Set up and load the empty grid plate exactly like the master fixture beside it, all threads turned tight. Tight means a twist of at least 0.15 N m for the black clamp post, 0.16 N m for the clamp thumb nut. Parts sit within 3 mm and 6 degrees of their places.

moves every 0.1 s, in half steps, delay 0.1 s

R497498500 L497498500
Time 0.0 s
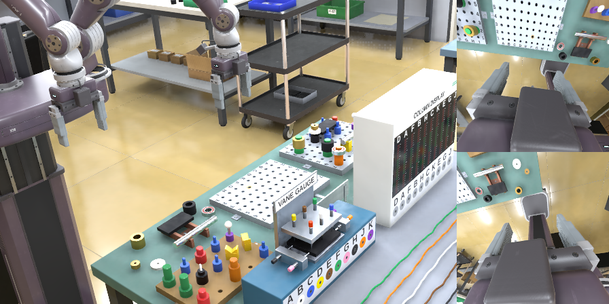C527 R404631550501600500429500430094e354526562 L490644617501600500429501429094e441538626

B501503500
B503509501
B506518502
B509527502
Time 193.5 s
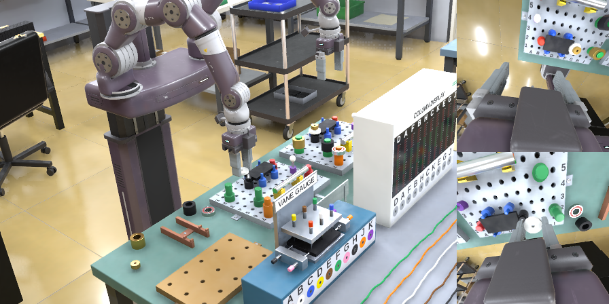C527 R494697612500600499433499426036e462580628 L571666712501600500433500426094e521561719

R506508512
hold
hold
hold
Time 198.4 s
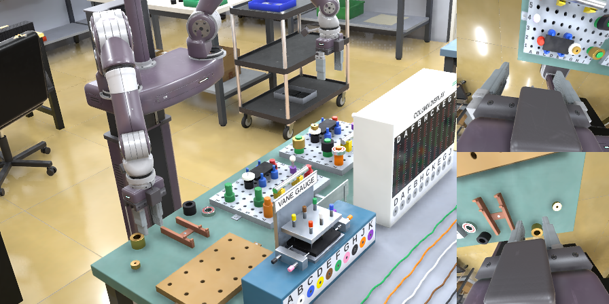C527 R429699542500600500433500426039e418590586 L571665712501600500433500426094e521561719

R460552456
R476546475
R490534490
R498518499
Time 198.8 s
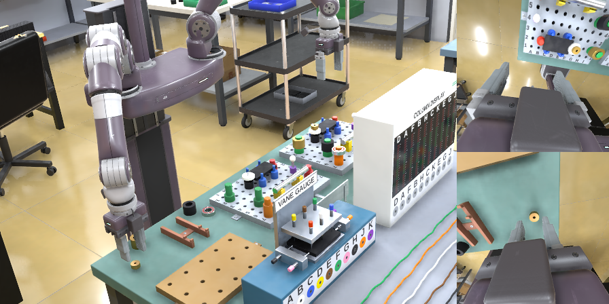C527 R421709534501600500433501426039e414601582 L571665712501600500433501426094e521561719

hold
hold
hold
hold
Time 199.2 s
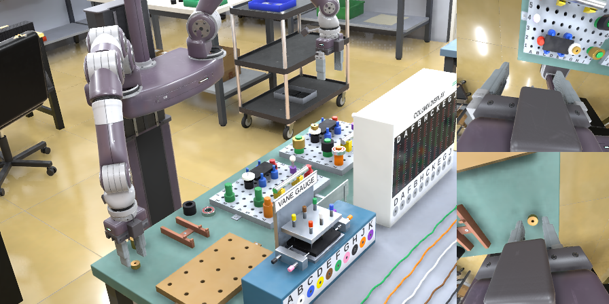C527 R421711534501600499433500426039e414602581 L571665712501600500433501426094e521561719

hold
R500498503
hold
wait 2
R500512500
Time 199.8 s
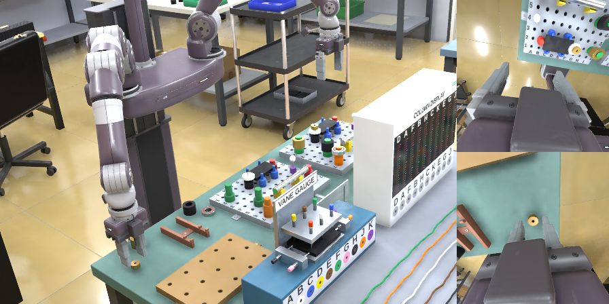C527 R421711534501600499433500426039e415602582 L571665712501600500433501426094e521561719

R500524500
R500524500
R500520500
R500510503
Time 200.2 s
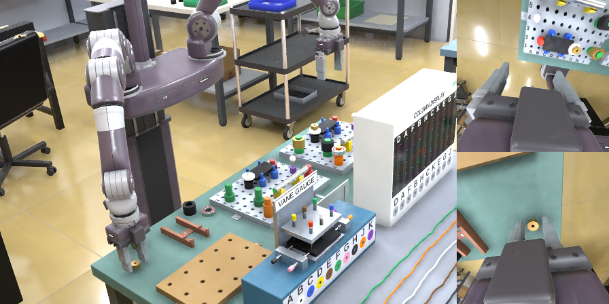C527 R422716534501600499433500426039e415607581 L571665712501600500433501426094e521561719

hold
hold
R499498502500500500480
hold
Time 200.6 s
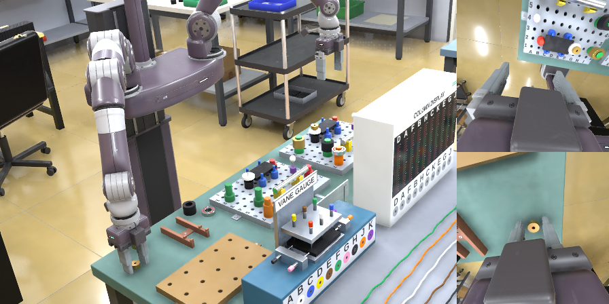C527 R422716534501600499433500426022e415607581 L571665712501600500433501426094e521561719

hold
hold
R499498502500500500496
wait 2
R500480503
R503462507
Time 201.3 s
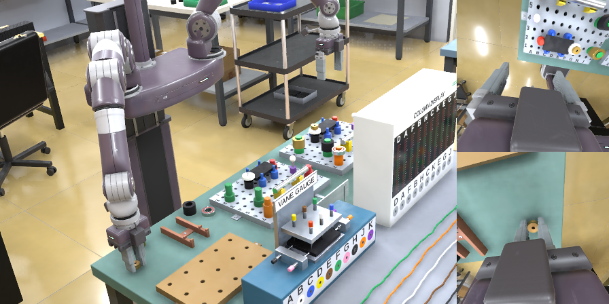C527 R422715534501600499433500426022e415606581 L571665712501600500433501426094e521561719

R515444520
R530434537
R546440553
R558450566
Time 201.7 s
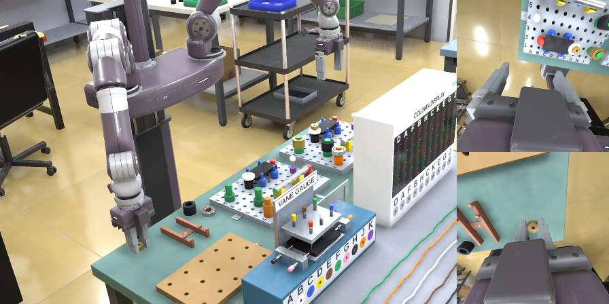C527 R428703541500600499433499426022e419592586 L571665712501600500433501426094e521561719

R565464574
R567476578
R569484579
R569488579
